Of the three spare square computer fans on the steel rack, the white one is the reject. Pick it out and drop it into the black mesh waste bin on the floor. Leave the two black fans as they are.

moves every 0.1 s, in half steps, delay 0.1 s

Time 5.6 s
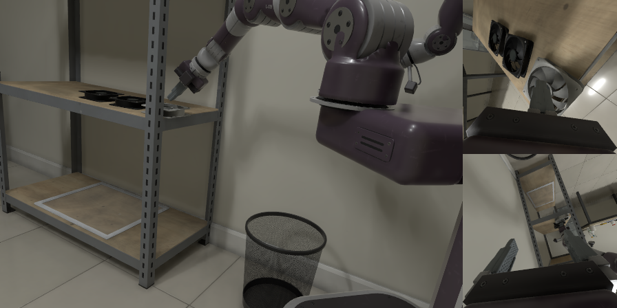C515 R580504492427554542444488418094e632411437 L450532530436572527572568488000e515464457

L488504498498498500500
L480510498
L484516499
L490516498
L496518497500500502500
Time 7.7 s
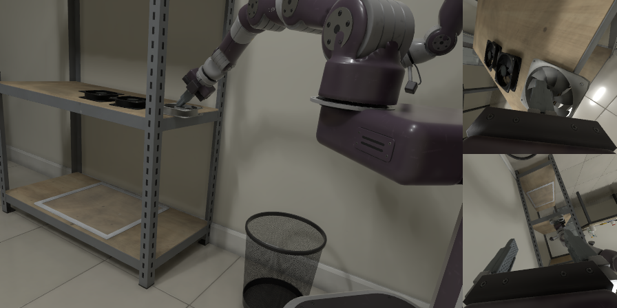C515 R580504492427554542444488418094e632411437 L457537538440569540570570484000e517467458

L501458496502498509510
L512448490503498519507
Re499500504 L526460480504498525511e535472488
L537474474505496529500
L544486469506496534507
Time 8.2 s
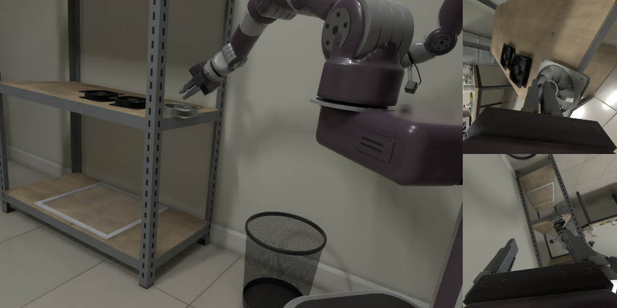C515 R580504492427554542444488418094e632411437 L460528536430559541559579487011e522460456

L549492468506496536500
L548494470506496536507
L546496470506496536500
L544500471506496536512
L537514476506496536500
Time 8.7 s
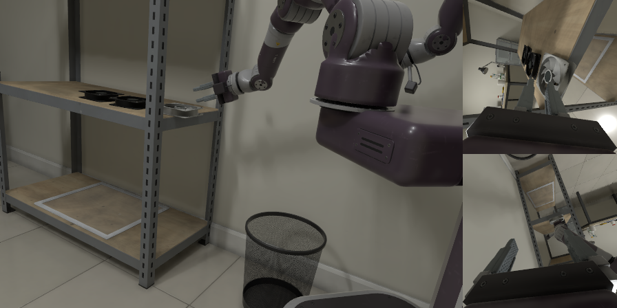C515 R580504492427554542444488418094e632411437 L473526528415532542532594494037e533461454

L528530481506496536514
L514548488506496534500
L505558493505496529505
L501550494504498523500
L501532496503500517500
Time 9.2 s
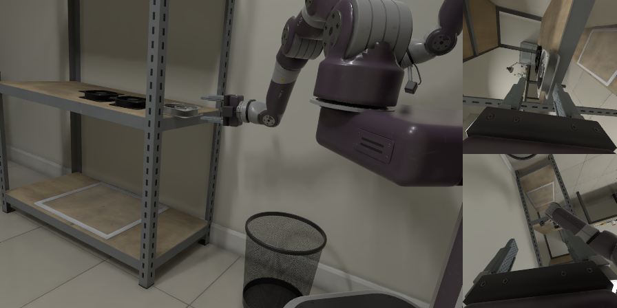C515 R580504492427554542443488418094e632411437 L478537525408505540505600499056e539481457

L500516498502500509500
hold
hold
L500498498
L498498500500500500497
L485498505
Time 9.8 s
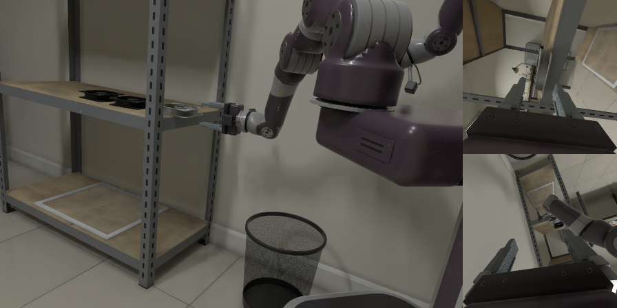C515 R580504492427554542444488418094e632411437 L478541525408499540499600500056e539489458

L467500512500500500494
L456500516
L456500518
L461498515
L469500513500502498500
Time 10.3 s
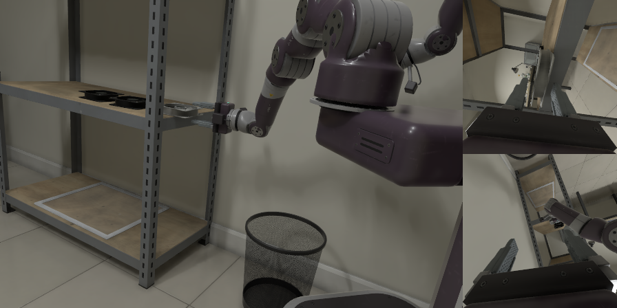C515 R580504492427554542444488418094e632411437 L470541529408499539499600500049e534493458

L482498507
L496498501500500500497
L500496498500500500500
L500498498500500500460
L500498498500500500460
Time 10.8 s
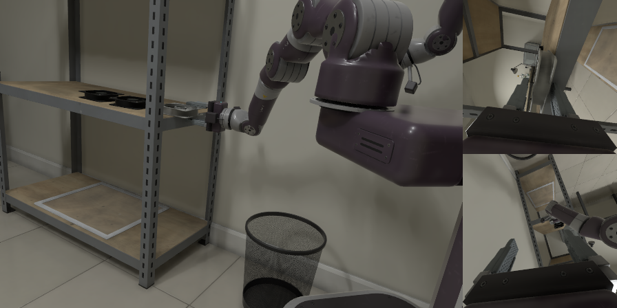C515 R580504492427554542444488418094e632411437 L466541530408500539500600500046e532495458

L500498498500500500490
L500498500498500500490
L502496498498500500490
L507482495
L512466492
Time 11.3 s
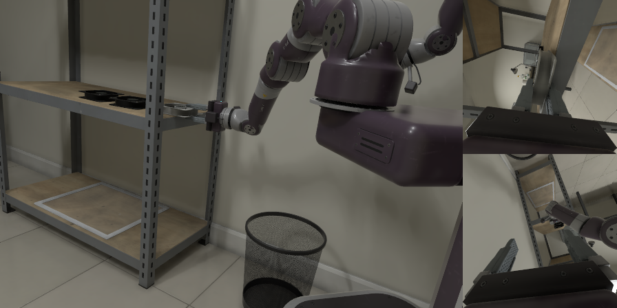C515 R580504492427554542444488418094e632411437 L466541530408500540500600499029e532495458

L512458492
L511466494
L507478497
L502490498502500500500
hold
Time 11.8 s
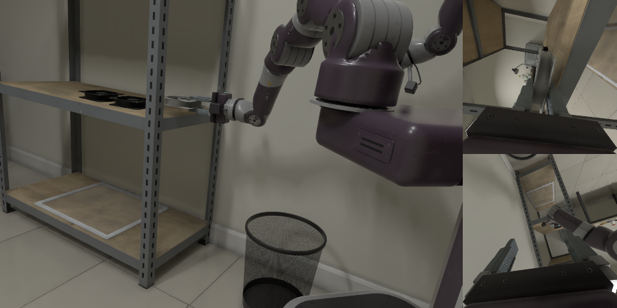C515 R580504492427554542444488418094e632411437 L468534529408500540500600499029e533486458

hold
L521492494496506499500
L548490484492512497500
L574494475487518496500
L587504467485520493500
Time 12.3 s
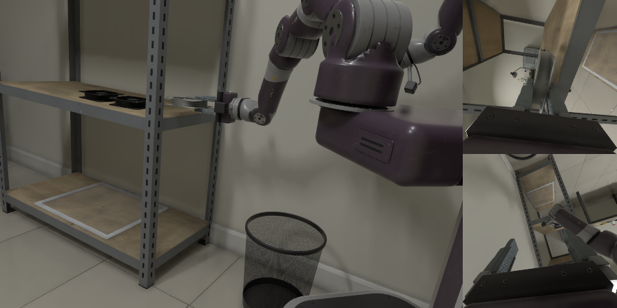C515 R580504492427554542444488418094e632411437 L475533527411504546502600495029e535480457

L588524463485520493500
L580542464483520491500
L573552467480520488500
L569556468476522487500
L569562466474524485500
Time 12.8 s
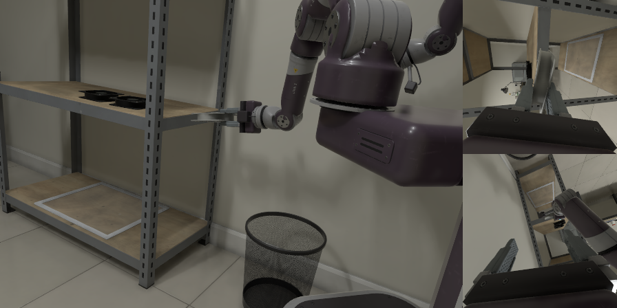C515 R580504492427554542444488418094e632411437 L497543518423521560508597478029e544470452

L574570463474524485500
L576574461476524485500
L579580459476524485500
L581580458476522485500
L579580459476522485500
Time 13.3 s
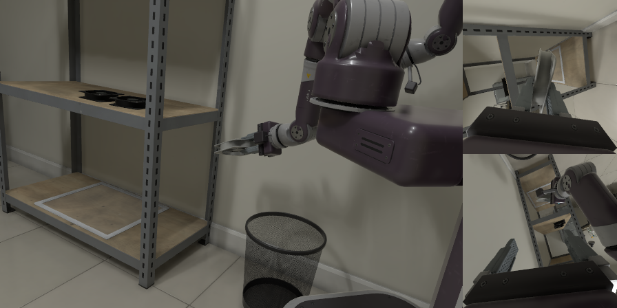C515 R580504492427554542444488418094e632411437 L517563509441544567513588454029e551471450

L579582457476524485500
L577582457476524485500
L574580461474524485500
L570580464475524483500
L563580467475524483500
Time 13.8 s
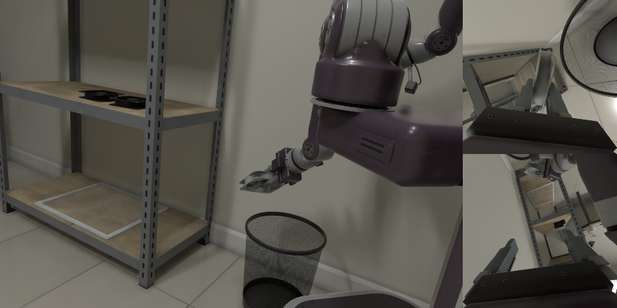C515 R580504492427554542444488418094e632411437 L538585499462566565512573433029e558478449

L558580470473524483500
L553586475474522485500
L546594480476520487500
L532604490474520489500
L520608500472520489500
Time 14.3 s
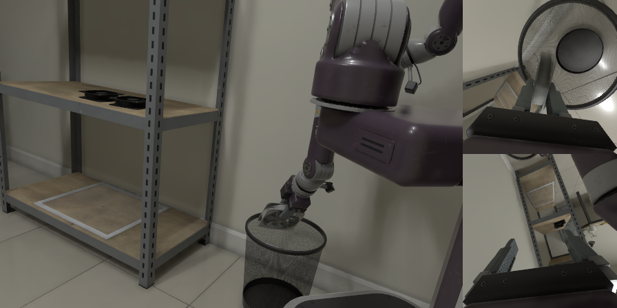C515 R580504492427554542443488418094e632411437 L552609492483583553505554416029e560491450

L509604508472520489500
L502596513474520489500
L498572512481516491500
L499546506487510494500
L499522504
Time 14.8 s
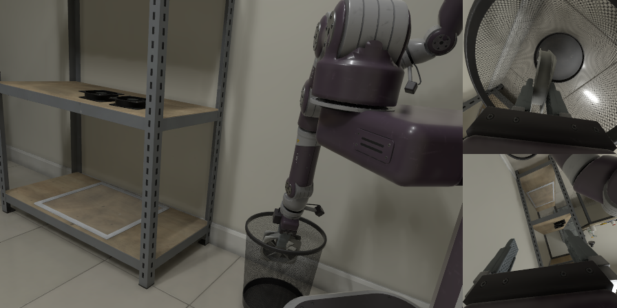C515 R580504492427554542443488418094e632411437 L553634495497594534494534406029e554513451

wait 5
L500498500
hold
L500498500
hold
L500498500
L500498500500500500540
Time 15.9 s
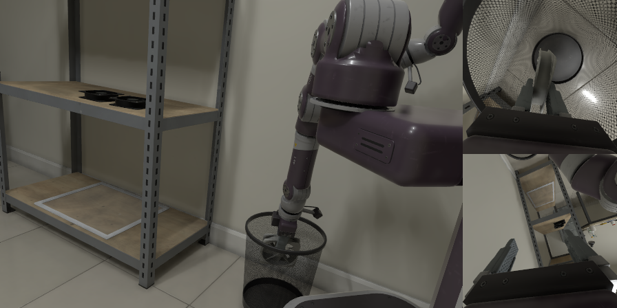C515 R580504492427554542444488418094e632411437 L553636495498595532493532406029e553517452

L500498500500500500540
L500498500500500500526
hold
L500496498500500500503
L498480500
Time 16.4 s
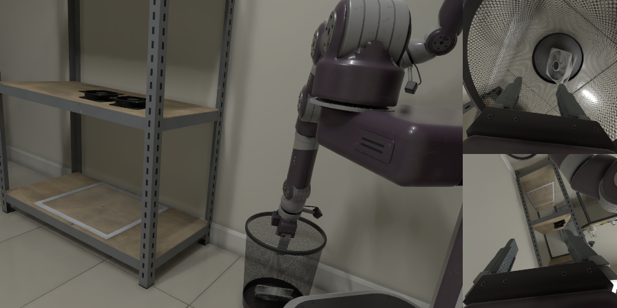C515 R580504492427554542444488418094e632411437 L553636496498595532493532405070e553517452

L497458504500500500507
L497432508
L495414507500500500506
L494404509
L494400509500500500506
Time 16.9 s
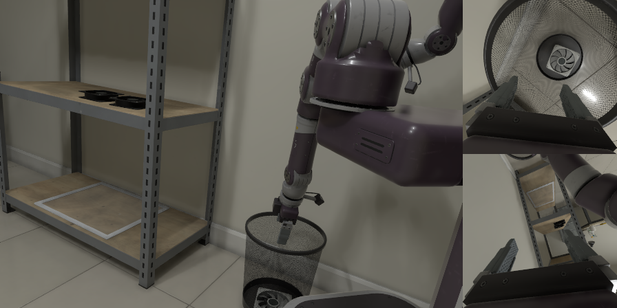C515 R580504492427554542444488418094e632411438 L552623497498595532493532406086e552503453

L495404507
L493414507
L493434505
L495456503
L498478502
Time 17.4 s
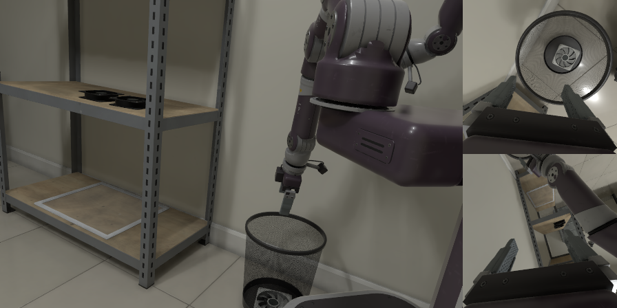C515 R580504492427554542444488418094e632411438 L551600499498594533493533406092e551481454

L500492500
hold
hold
hold
hold
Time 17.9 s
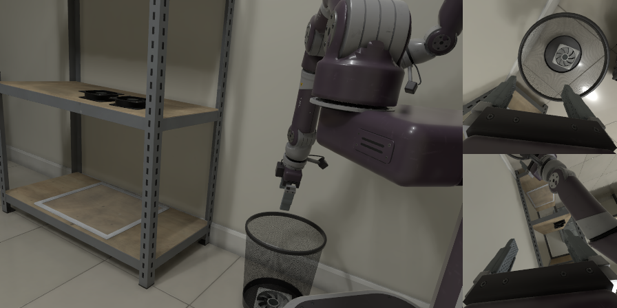C515 R580504492427554542444488418094e632411437 L551597499498595532493532406092e551478454

hold
hold
hold
hold
hold
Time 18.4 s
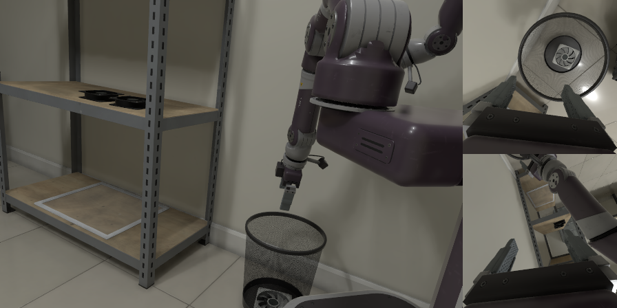C515 R580504492427554542444488418094e632411437 L551597499498595532493532406092e551478454

done
